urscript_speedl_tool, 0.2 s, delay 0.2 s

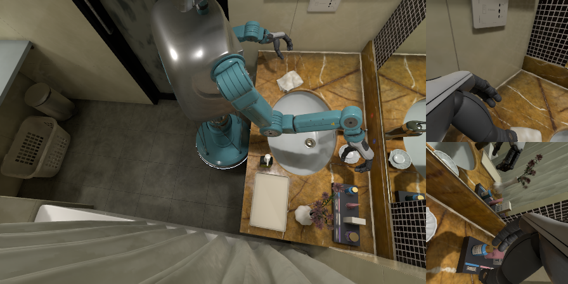R 438 923 215, -20 92 -34, 78 -6 -63, 44, tips 15 17 124, 21 76 125, 4 76 125. L 246 916 792, 50 73 -46, -63 -6 -77, 55, tips 15 -12 125, 21 -82 126, 5 -81 125. Base. Camera 1880, -13 93 34, 99 13 0

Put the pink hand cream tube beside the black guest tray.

speedl(in_tool([0.017, -0.028, -0.033, 0.00, 0.00, 0.00]), a=5) # right
rq_move(137) # right
set_thumb([0.000, 0.000, 0.000]) # right
set_index([0.000, 0.000, 0.000]) # right
set_middle([0.000, 0.000, 0.000]) # right
speedl(in_tool([0.000, 0.000, 0.000, 0.00, 0.00, 0.00]), a=5) # left
rq_move(109) # left
set_thumb([0.000, 0.000, 0.000]) # left
set_index([0.000, 0.000, 0.000]) # left
set_middle([0.000, 0.000, 0.000]) # left
set_base([0.000, 0.000, 0.00])
